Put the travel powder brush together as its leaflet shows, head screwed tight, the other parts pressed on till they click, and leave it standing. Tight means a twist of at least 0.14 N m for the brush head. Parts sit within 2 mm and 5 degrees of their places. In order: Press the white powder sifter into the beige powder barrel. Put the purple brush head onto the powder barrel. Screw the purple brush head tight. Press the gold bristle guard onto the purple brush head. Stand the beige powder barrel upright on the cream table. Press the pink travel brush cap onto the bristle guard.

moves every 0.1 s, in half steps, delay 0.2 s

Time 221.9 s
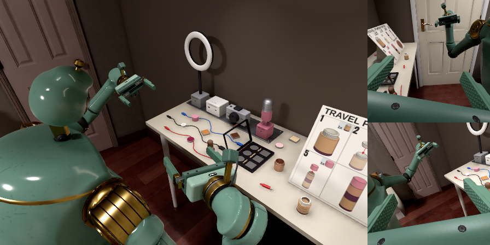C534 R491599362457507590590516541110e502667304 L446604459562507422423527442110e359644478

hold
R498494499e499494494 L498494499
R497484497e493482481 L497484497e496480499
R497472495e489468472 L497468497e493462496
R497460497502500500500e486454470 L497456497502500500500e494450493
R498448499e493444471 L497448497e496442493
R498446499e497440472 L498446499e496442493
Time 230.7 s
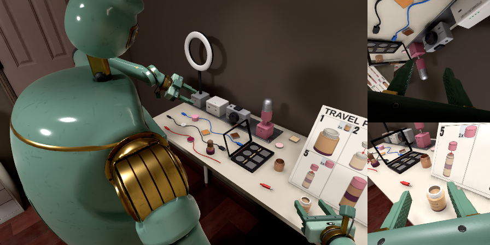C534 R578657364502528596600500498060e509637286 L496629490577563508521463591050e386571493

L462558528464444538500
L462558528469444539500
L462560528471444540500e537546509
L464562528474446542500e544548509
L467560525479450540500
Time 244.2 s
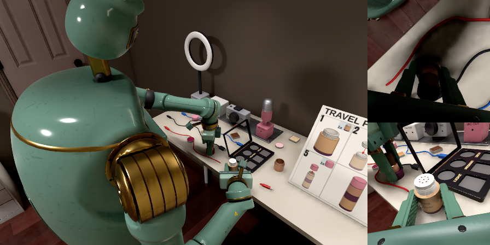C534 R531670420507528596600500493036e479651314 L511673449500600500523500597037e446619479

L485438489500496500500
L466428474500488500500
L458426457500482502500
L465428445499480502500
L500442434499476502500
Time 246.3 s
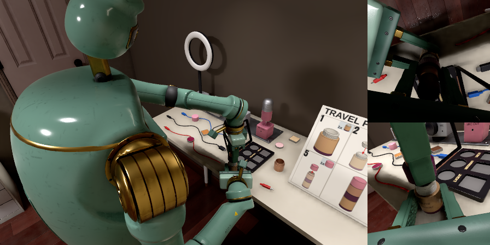C534 R531670421507528596600500493036e479651314 L530658419500600500485500599037e474610464

L502506500499500513500
L502508501497500513500
L500506502499500511500
L496504499
L494502500500500498500
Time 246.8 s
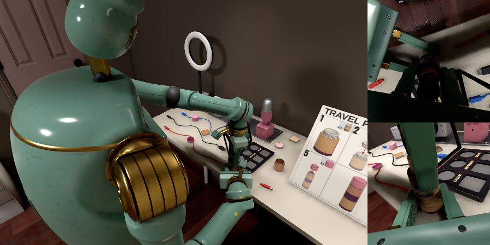C534 R531670421507528596600500493036e479651314 L531661420492600499485500599037e476610461

L496502499501500489500
L498504500501500487500
L500504500501500487500
L502504500502500491500
hold
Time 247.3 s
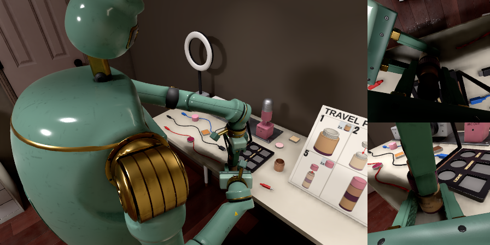C534 R531670420507528596600500493036e479651314 L530662420496600499485500599037e474611462

hold
L500502500500526498500
L500502500500554498500e495514495
L500502500500584498500
L500502500500604498500
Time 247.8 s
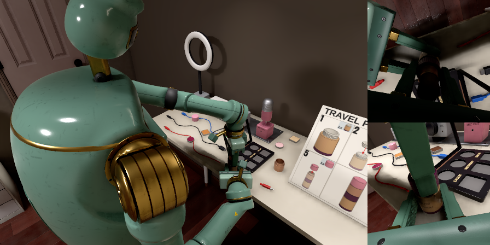C534 R531670420507528596600500493036e479651314 L530662420500600500497500600037e473613462

L500502500500616498500
L500502500500618498500e494514491
L500502500500618498500
L500502500500618498500
L500502502500618498500e496516491
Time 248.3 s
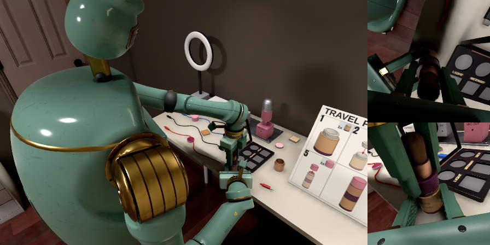C534 R531670421507528596600500493036e479651314 L530662419500600500581500559037e472616461

L500502502500618498500
L500502502501618498500
L500502502501618498500e494512491
L500502502500618498500
L500502502500618498500
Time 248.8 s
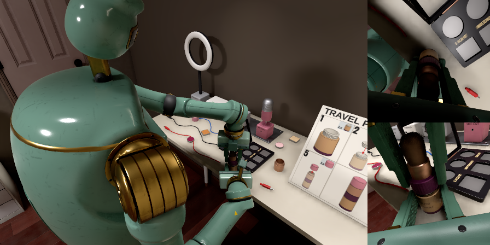C534 R531670421507528596600500493036e479651314 L530662419500600500590500457037e471618459

L500500502500618498500e494514491
L502500501500618498500
L502500500500618498500
L502500500498616499500
L500500500498616499500e494514491
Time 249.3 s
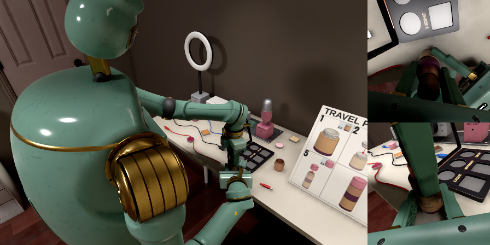C534 R531670421507528596600500493036e479651314 L530662420500600501505501400037e470621457

L500500500498614499500
L500500500498596499500
L500500500498570500500
L500500500500538500500
L500500500500514500500
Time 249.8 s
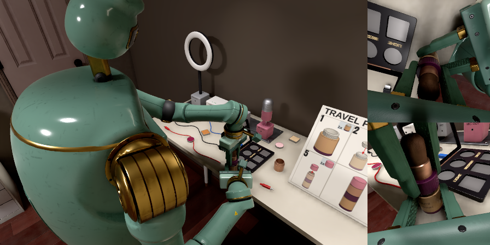C534 R531670421507528596600500493036e479651314 L530662420500600500421500439037e469623455

hold
hold
L500500500498500500511
hold
hold
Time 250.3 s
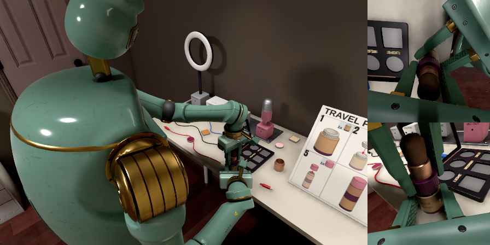C534 R531670421507528596600500493036e479651314 L530662420500600500414500448037e469623455

hold
L500500500500496500500
L500500500500474500500
L500500500500448500500e500500500
L500500500500420500500
L500498498500398500500
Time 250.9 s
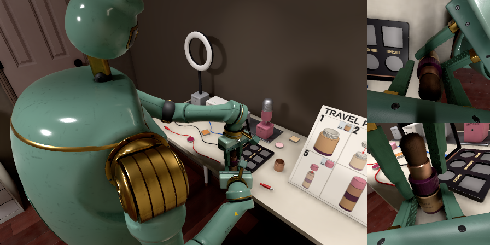C534 R531670421507527596600500493036e479651314 L531663420500600500418500442048e469623456

L500498500500388500500e503494505
L500498500500386500500
L500500498500386502500
L500500500500386502500
L498500500500386500500e501494506
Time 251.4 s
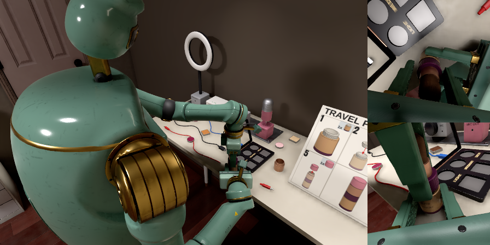C534 R531670421507527596600500493036e479651314 L531663420501600500505500400048e470621457

L498498500500386500500
L498500500500386500500
L500500500500386500500e503492505
L500498500500386500500
L500498500500386502500
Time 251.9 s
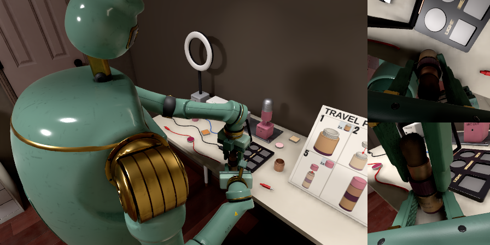C534 R531670421507527596600500493036e479651314 L530663420500600500589500454048e471618459

L500500500500386500500e503492505
L500500498498386500500
L500500498498386500500
L500498500500388502500
L498498500500386502500e503492503
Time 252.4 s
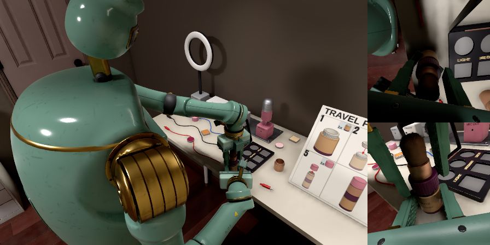C534 R531670421507527596600500493036e479651314 L531663420500600500589500545048e471616460

L500498500500384500500
L500500500500386500500
L500500502500386500500
L498500500500386500500
L500498500500390500500e501494504
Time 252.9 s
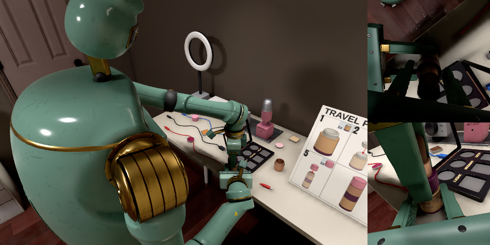C534 R531670420507527596600500493036e479651314 L531663420500600500506500600048e473613462

L500498498498408500500
L500500498498430500500
L500500500500462500500
L500500500500486500500
hold
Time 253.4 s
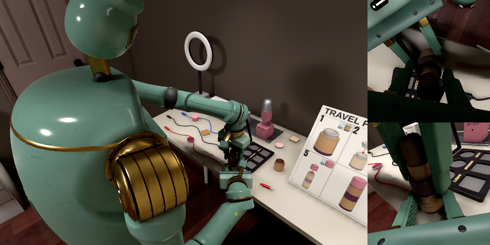C534 R531670420507527596600500493036e479651314 L531663420500600500426500568048e473611463

hold
L498498500500502500460
L498498499500502500460
L498498499500500500463
hold
